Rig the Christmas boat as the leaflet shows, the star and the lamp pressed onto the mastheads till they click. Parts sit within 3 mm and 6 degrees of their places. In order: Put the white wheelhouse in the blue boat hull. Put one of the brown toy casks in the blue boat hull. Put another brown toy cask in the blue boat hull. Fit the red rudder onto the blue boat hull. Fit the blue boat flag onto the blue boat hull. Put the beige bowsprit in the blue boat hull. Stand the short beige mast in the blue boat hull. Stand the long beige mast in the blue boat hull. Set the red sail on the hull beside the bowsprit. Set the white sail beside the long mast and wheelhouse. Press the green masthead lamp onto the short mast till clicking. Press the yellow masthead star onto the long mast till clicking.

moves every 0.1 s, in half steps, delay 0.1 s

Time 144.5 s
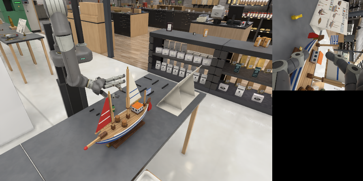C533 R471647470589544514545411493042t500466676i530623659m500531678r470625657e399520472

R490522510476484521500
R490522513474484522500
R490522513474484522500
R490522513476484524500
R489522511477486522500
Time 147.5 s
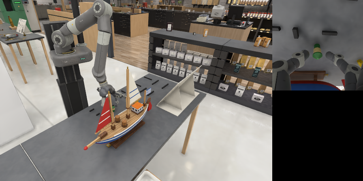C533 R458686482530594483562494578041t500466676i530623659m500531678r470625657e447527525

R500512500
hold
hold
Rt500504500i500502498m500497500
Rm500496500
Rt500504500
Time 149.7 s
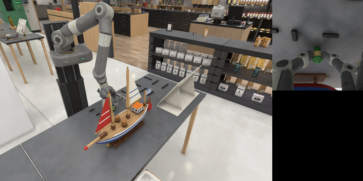C533 R458688482529594483562495578016t500478675i530613667m500518677r470616664e449530526

R500498500i500492505r500492505
R500486500r500492505
R500472500i500493504r500492505
R500454494497500500500r500492505
R503438486491500503500i500496502r500493504e472446528
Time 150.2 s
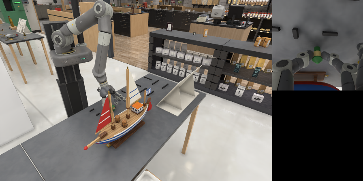C533 R458685482529594483562495578016t500478675i530603673m500518677r470604672e447527526

R504426470483500508500e471444554
R509418452473502515500i500497501e475452572
R512418444467502518500
R512420441469500517500i500497501r500499500
R512418438476498513500i500497501
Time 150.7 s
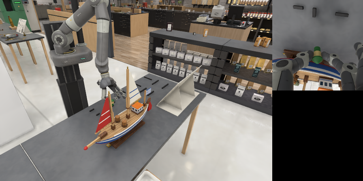C533 R459665472521591465562515577016t500478675i530598675m500518677r470598676e440513540

R510420436486494508500
R507440451496492504500r500498501
R503460466501494501500
R503468475503494500500
R504468476504494499500
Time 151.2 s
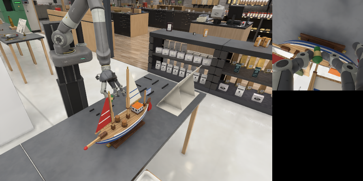C533 R461647458517589457556527578016t500478675i530595676m500518677r470595676e428501535

R503468475506494497500
R502468473506494497500
R503470475504494499500
R503470477504494499500
R503470477504494499500
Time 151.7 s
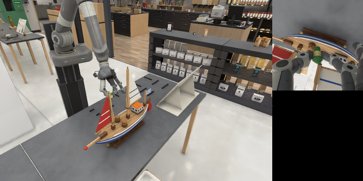C533 R462638451520590461552524582016t500478675i530595676m500518677r470595677e411494519

R502470476506494497500e448490461
R502470476506492497500e452494466
R503464472506492497500e449494466
R503458466507492499500e449496466
R505456462507490499500e452498469
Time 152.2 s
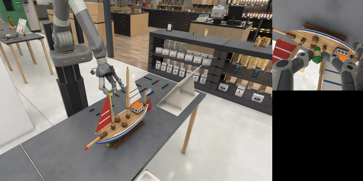C533 R463629444524591467546519586016t500478675i530595676m500518677r470595677e397491509

R506454460509488497500e452502469
R506444455510488499500
R506434449511486497500
R506428441513484496500
R506422435513482496500
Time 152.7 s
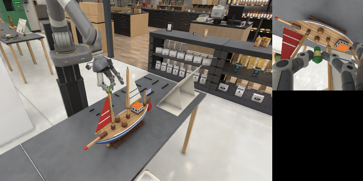C533 R465614433528593477537511592016t500478675i530595676m500518677r470595677e384491500

R509418432513482496500
R509418432514482497500
R509432432513482499500
R508450434511482497500
R505486453509488497500
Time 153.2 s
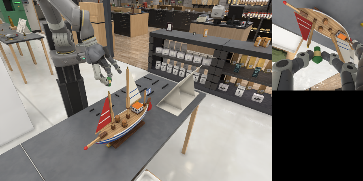C533 R467592415534594494520499598016t500478675i530595676m500518677r470595677e378499487

R503522480
R501528499
R501512501
hold
hold
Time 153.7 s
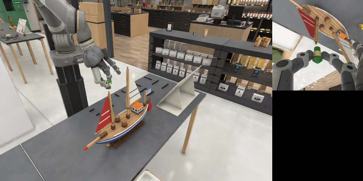C533 R468592409535594500515495599016t500478675i530595676m500518677r470595677e379505480

R497510497501500499500
R496518496504500499500t500517493i500502499m500477490r500502499
R496518496t500521491i500501500m500470486r500501499
R499514496t500521491
R500512500i500499500m500469485
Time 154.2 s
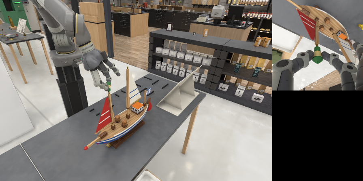C533 R467596408536593502515493599015t500479675i530596676m500518677r470595676e379506478

R500512503r500499500
R500514500i500499500
R499516499
R500518500
R500516500
